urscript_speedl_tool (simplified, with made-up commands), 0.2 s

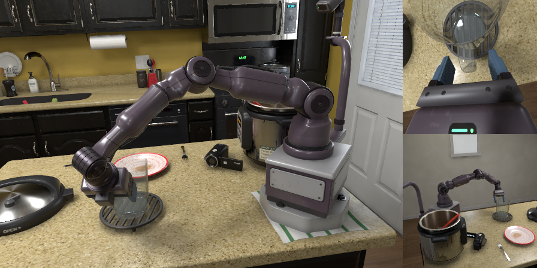R -222 381 627, 2 77 63, 100 0 -2, 70. Camera 1420, -1 35 94, 100 4 0

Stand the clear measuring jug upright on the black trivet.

speedl(in_tool([0.003, 0.003, -0.023, 0.00, 0.00, 0.00]), a=5)
rq_move(66)
